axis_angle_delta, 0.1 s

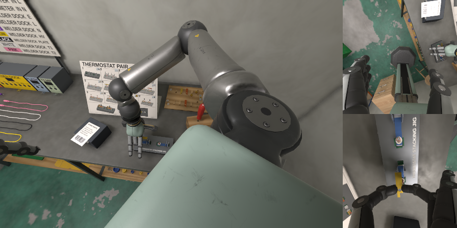R 419 -223 60, 1 -2 -100, -50 86 -2, 7, tips 0 -14 129, 23 94 137, 0 10 131, -23 89 140. L 398 102 403, 0 0 -100, 0 -100 0, 126, tips 0 76 145, 23 -74 147, 0 -74 147, -23 -74 147. Base. Head -52 52. Camera 101 -60 670, 38 -48 -79, -79 -62 0

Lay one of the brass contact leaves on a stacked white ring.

right position: -0.5 0.1 -0.1; rotation: -0.83 0.35 0.44 0.6; gripper: 0.0; thumb: 0.0 0.3 -0.2; index: 0.0 0.1 -0.1; middle: 0.0 -0.4 -0.2; ring: 0.0 0.5 -0.4
left position: 0.0 0.0 0.0; rotation: -0.51 -0.86 0.03 0.1
base: 0.0 0.0 0.0
